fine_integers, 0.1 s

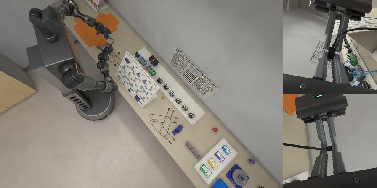R 451 181 1084, 65 74 -13, 14 6 99, 12. L 469 206 1081, 35 -94 0, -14 -6 -99, 12. Base. Camera 262 -772 2284, 18 27 -94, 91 -40 6
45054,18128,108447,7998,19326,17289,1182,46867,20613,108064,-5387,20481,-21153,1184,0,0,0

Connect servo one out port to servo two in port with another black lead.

45040,18118,108491,8001,19276,17356,0,46810,20562,107948,-5394,20486,-21144,2684,10,0,0
